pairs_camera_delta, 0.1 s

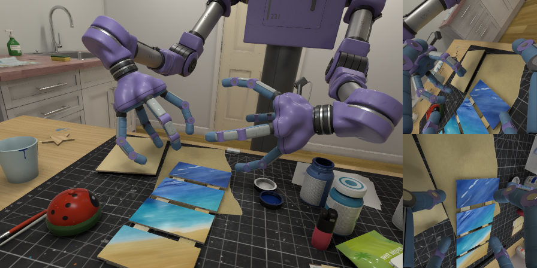R -88 21 595, 46 86 19, 42 -3 -91, 118, tips 0 -69 179, 69 0 179, 0 69 179, -69 0 179. L 82 -19 588, -82 5 57, 54 -24 81, 191, tips 0 106 179, 105 0 179, 0 -105 179, -105 0 179. Camera 1124, 7 -92 -37

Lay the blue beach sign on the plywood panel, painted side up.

R: position x=+23 y=+17 z=+5 rotation rx=+0.5 ry=+2.0 rz=+0.4 grip=+1 index index_x=+0 index_y=+0 index_z=+0 middle middle_x=+0 middle_y=+0 middle_z=+0 ring ring_x=+0 ring_y=+0 ring_z=+0 | L: position x=+0 y=+0 z=+0 grip=+1 thumb thumb_x=+0 thumb_y=+0 thumb_z=+0 index index_x=+0 index_y=+0 index_z=+0 middle middle_x=+0 middle_y=+0 middle_z=+0 ring ring_x=+0 ring_y=+0 ring_z=+0
